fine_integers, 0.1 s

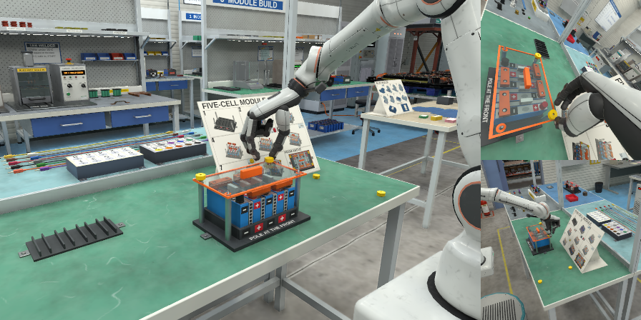R 655 -9 151, 3 3 -100, 58 81 4, 25, tips 14 45 175, 34 91 178, 9 91 178, -14 58 94, -30 56 84. Base. Camera -107 625 438, 78 -56 -30, -58 -82 1
65533,-885,15145,9593,29737,560,2529,1391,4452,17534,3402,9105,17806,882,9116,17779,-1425,5761,9381,-3041,5574,8432,0,0,0

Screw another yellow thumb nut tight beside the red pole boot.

63650,-111,15070,9220,29914,443,3272,1991,3652,17734,3407,9121,17810,875,9088,17773,-1439,5755,9309,-2996,5578,8451,-6,20,5
